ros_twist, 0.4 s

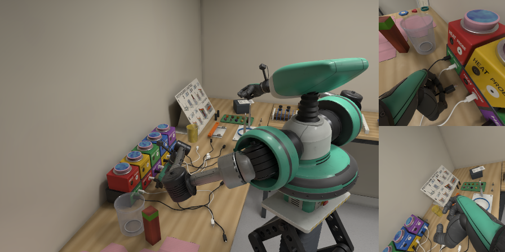R 552 -243 361, 51 72 -47, 75 -63 -16, 16, tips 17 25 107, 17 69 108, 7 44 74, -10 40 66, -21 39 60. L 553 269 48, 52 -3 -85, 43 -85 30, 0, tips 17 -38 106, 20 -53 108, 7 -44 67, -10 -41 59, -22 -40 54. Base. Camera -451 842 895, 72 -54 -43, -62 -79 -4

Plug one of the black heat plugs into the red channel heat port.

right_twist: {linear: {x: 0.000, y: 0.000, z: 0.000}, angular: {x: 0.00, y: 0.00, z: 0.00}}
right_gripper: {position: 0.016}
right_thumb: {thumb_x: 0.000, thumb_y: 0.000, thumb_z: 0.000}
right_index: {index_x: 0.000, index_y: 0.000, index_z: 0.000}
right_middle: {middle_x: 0.000, middle_y: 0.000, middle_z: 0.000}
right_ring: {ring_x: 0.000, ring_y: 0.000, ring_z: 0.000}
right_little: {little_x: 0.000, little_y: 0.000, little_z: 0.000}
left_twist: {linear: {x: 0.032, y: 0.020, z: -0.072}, angular: {x: 0.05, y: 0.04, z: 0.14}}
left_gripper: {position: 0.000}
left_thumb: {thumb_x: 0.000, thumb_y: -0.005, thumb_z: -0.003}
left_index: {index_x: 0.002, index_y: 0.010, index_z: -0.007}
left_middle: {middle_x: 0.000, middle_y: 0.000, middle_z: -0.002}
left_ring: {ring_x: 0.000, ring_y: 0.000, ring_z: 0.000}
left_little: {little_x: 0.000, little_y: 0.000, little_z: 0.000}
cmd_vel: {linear: {x: 0.000, y: 0.000}, angular: {z: 0.000}}
